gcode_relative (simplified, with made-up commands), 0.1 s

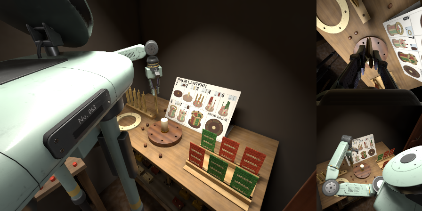R 610 -128 256, 0 0 -100, 48 -88 0, 17. Base. Camera -148 -327 631, 83 21 -52, 20 -98 -7

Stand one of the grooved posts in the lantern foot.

G91 G1 X-15.8 Y-15.9 Z7.6 A0.1 B-0.2 C-7.1 S0.2
